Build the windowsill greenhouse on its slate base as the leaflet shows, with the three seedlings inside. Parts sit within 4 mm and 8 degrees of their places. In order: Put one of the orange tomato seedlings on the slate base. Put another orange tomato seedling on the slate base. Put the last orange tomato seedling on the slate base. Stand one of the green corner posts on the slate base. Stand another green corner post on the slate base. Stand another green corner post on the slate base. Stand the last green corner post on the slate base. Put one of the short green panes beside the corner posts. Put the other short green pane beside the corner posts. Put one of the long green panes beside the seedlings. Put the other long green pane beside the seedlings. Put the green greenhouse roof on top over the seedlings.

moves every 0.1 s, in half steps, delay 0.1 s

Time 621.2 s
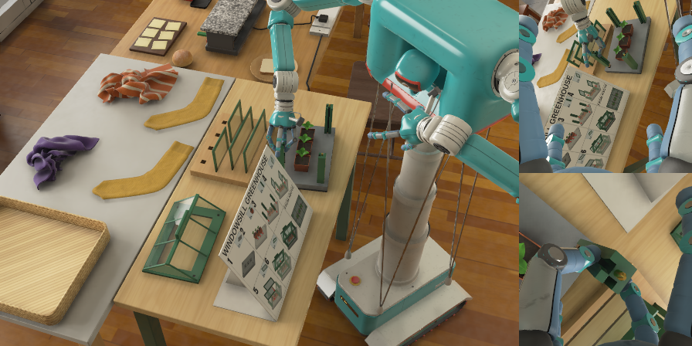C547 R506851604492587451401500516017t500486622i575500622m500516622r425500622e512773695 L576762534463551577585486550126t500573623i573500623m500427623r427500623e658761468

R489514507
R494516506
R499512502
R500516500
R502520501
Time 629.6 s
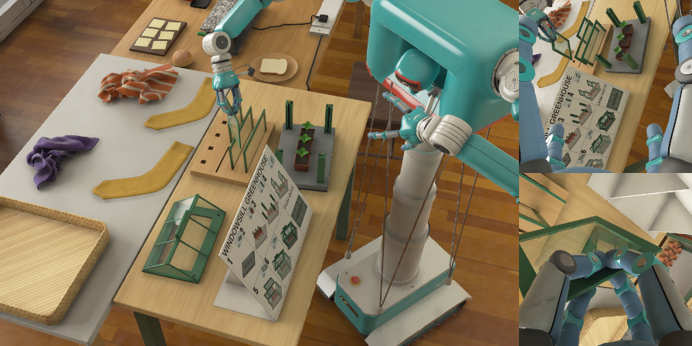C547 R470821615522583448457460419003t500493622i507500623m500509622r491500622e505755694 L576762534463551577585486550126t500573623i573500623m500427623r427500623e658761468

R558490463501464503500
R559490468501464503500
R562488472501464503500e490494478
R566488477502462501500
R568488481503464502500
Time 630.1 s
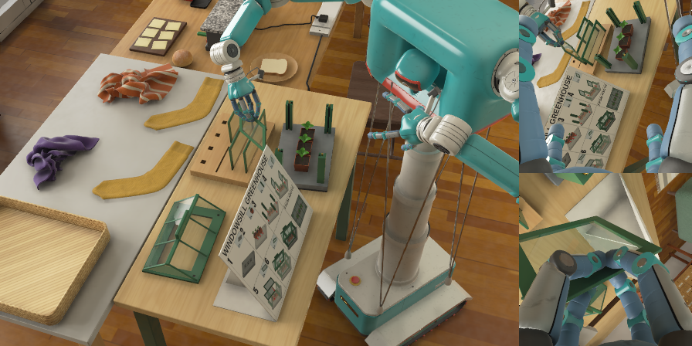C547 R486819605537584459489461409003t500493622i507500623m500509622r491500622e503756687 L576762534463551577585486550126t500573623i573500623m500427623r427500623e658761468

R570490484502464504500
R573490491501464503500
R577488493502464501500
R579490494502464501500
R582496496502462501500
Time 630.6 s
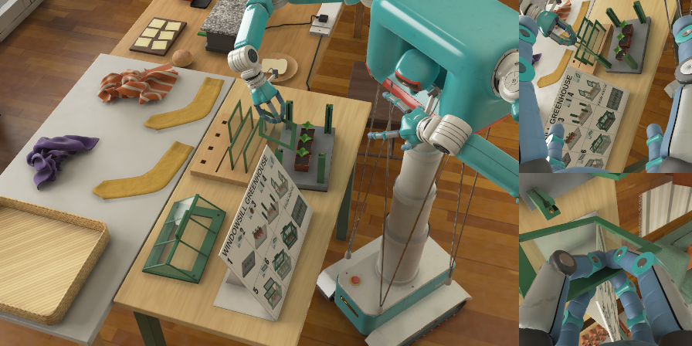C547 R506817602547585476522463410003t500493622i507500623m500509622r491500622e501755682 L576762534463551577585486550126t500573623i573500623m500427623r427500623e658761468

R582506496502464501500e495508474
R559522499502472501500e497512475
R531534500499480502500e499518478
R512524500500490500500
hold
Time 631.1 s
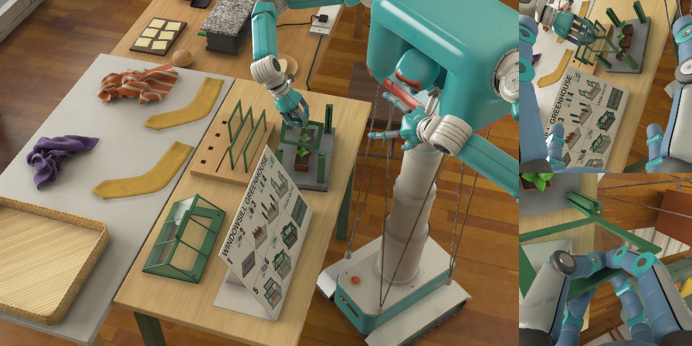C547 R523821601550586491548464420003t500493622i507500623m500509622r491500622e500758676 L576762534463551577585486550126t500573623i573500623m500427623r427500623e658761468

hold
hold
R498504503497500501500
R497512505494500499500
R499514506
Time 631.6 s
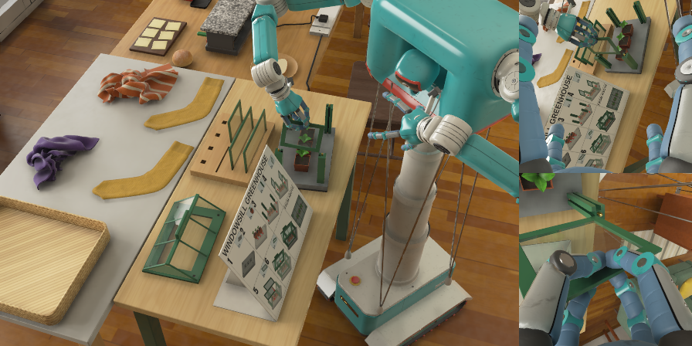C547 R523823601551586491549463421003t500493622i507500623m500509622r491500622e501759676 L576762534463551577585486550126t500573623i573500623m500427623r427500623e658761468

R501512503
R503512499
R503512499
R504510500501500498500
R502508501500500496500
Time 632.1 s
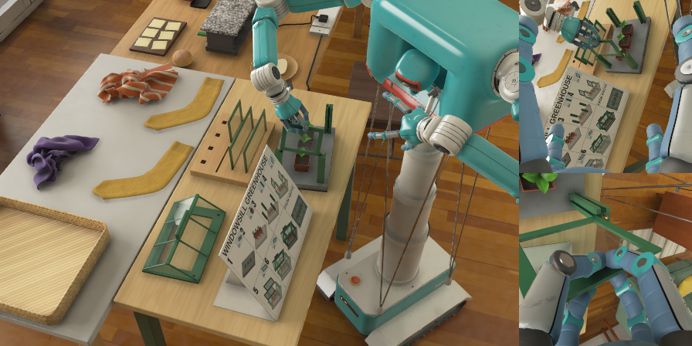C547 R523828602551585490548461421003t500493622i507500623m500509622r491500622e501762677 L576762534463551577585486550126t500573623i573500623m500427623r427500623e658761468

R493508503497500489500
R486510503496500484500
R489506503t500519486m501472477r527500479
R497500501499500497500
hold
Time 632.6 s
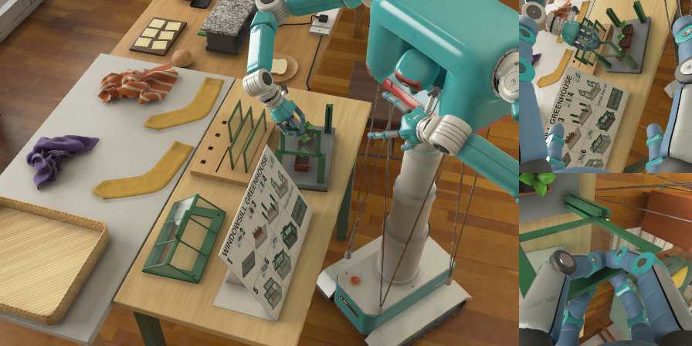C547 R521830602559580489544456422003t500493622i507500623m500509622r491500622e502765676 L576762534463551577585486550126t500573623i573500623m500427623r427500623e658761468

hold
R501516503
R499536502501500498500
R500554500
R502568501
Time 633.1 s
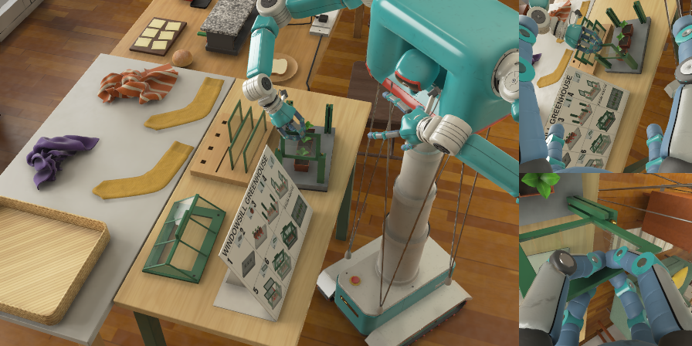C547 R521836602560579489544456422003t500493622i507500623m500509622r491500622e503768675 L576762534463551577585486550126t500573623i573500623m500427623r427500623e658761468

R502572501
R500570500
R500554500e510524483
R501538503
R500526500
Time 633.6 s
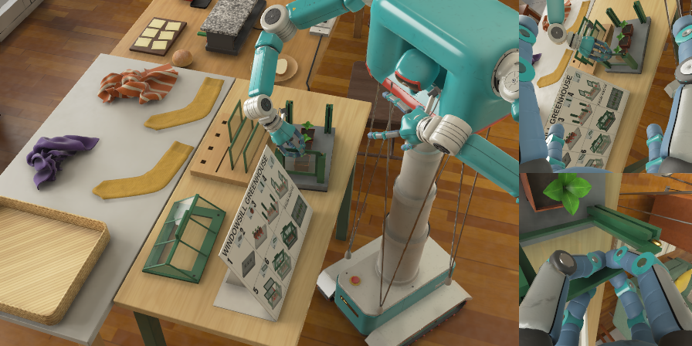C547 R521854602560579489544456422003t500493622i507500623m500509622r491500622e506778670 L576762534463551577585486550126t500573623i573500623m500427623r427500623e658761468

R502522501
R501512503
R502502501
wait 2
Rt500510494i483500489m501484490r515500491
Rt500499500i499500500m500499500r501500500
Rt500498500i501500500m500501500r499500500
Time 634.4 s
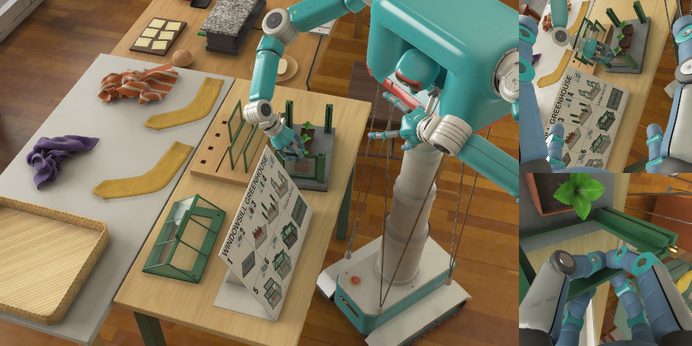C547 R521858602560579489544456422006t500492622i508500623m500511623r490500622e507780669 L576762534463551577585486550126t500573623i573500623m500427623r427500623e658761468

Rt500497500i503500500m500503500r497500500
R502500501t500497499i503500499m500503499r497500499
Rt500491500i510500500m500508500r491500500
Rt500485501i516500500m500514501r485500501
Rt500488501i514500500m500512501r487500501
R502496501i508500500m500506501r494500501
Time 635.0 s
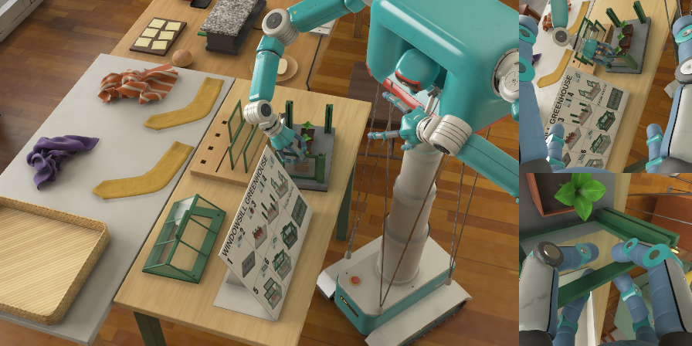C547 R521858602560579489544456422027t500480623i519500623m500520623r479500622e507780669 L576762534463551577585486550126t500573623i573500623m500427623r427500623e658761468

hold
hold
hold
R502484501
R502462501
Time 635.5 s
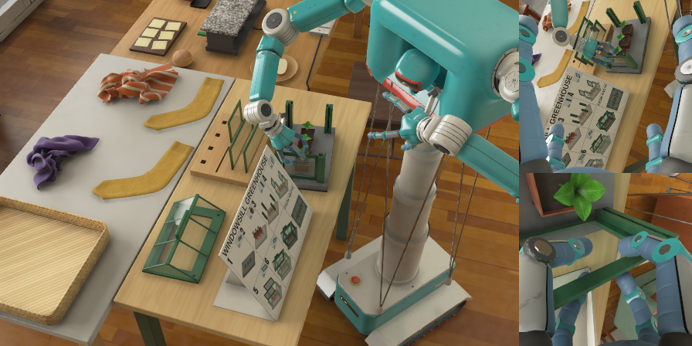C547 R521858602560579489544456422035t500476623i524500623m500524623r476500623e507780669 L576762534463551577585486550126t500573623i573500623m500427623r427500623e658761468

R496442507500508500500
R489430519500524500500
R476440535501534498500
R465466549501536498500
R461488553501534498500e510474565
